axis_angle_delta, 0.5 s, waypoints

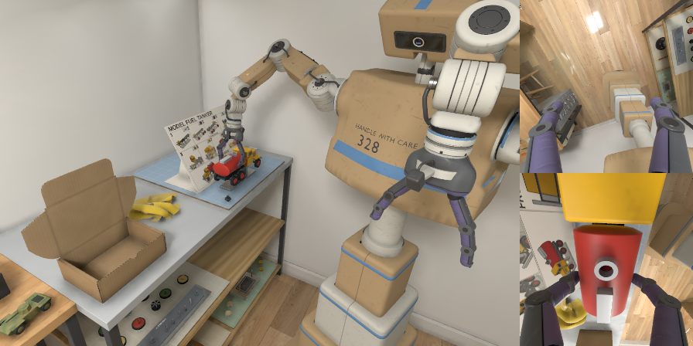R 133 -641 129, 17 6 -98, -35 94 -1, 73, tips 0 -46 146, 0 43 146. L 364 188 378, 0 0 -100, 0 -100 0, 126, tips 0 75 146, 0 -74 147. Base. Camera 832 313 690, -60 -66 -46, -75 66 3

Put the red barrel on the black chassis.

right position: 0.0 0.0 0.0; rotation: 0.61 0.75 -0.26 0.4; gripper: 9.1; thumb: 0.0 -0.8 0.0; index: 0.0 0.9 0.0
left position: 0.0 -0.1 0.0; rotation: -0.77 -0.47 -0.44 0.1
base: 0.0 0.1 0.0
